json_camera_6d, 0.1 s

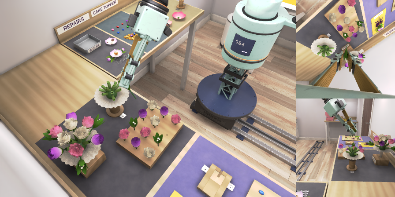R -79 -65 728, -40 87 30, 20 40 -89, 19. Camera 778, -1 -64 -77
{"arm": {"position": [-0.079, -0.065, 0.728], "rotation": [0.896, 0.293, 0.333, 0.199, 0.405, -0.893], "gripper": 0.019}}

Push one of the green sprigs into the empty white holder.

{"arm": {"position": [-0.132, -0.085, 0.733], "rotation": [0.950, 0.209, 0.231, 0.155, 0.324, -0.933], "gripper": 0.016}}
